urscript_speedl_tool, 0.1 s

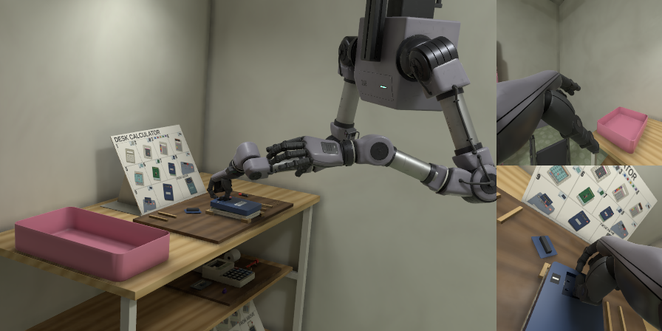R -65 599 2119, -3 100 5, -76 -5 65, 0, tips 15 37 108, 22 55 110, 5 45 63, -12 43 56, -28 40 51. L 114 308 1468, -73 59 34, 66 52 54, 96, tips 15 12 123, 26 -105 124, 5 -106 125, -16 -106 122, -40 -102 103. Base. Camera 1433, 1 21 98, 100 -7 0

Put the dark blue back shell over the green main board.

speedl(in_tool([0.003, -0.007, 0.015, 0.00, 0.00, 0.00]), a=5) # right
rq_move(255) # right
set_thumb([0.000, 0.000, 0.000]) # right
set_index([0.000, 0.000, 0.000]) # right
set_middle([0.000, 0.000, 0.000]) # right
set_ring([0.000, 0.000, 0.000]) # right
set_little([0.000, 0.000, 0.000]) # right
speedl(in_tool([0.000, 0.000, 0.000, 0.00, 0.00, 0.00]), a=5) # left
rq_move(0) # left
set_thumb([0.000, 0.000, 0.000]) # left
set_index([0.000, 0.000, 0.000]) # left
set_middle([0.000, 0.000, 0.000]) # left
set_ring([0.000, 0.000, 0.000]) # left
set_little([0.000, 0.000, 0.000]) # left
set_base([0.000, 0.000, 0.00])
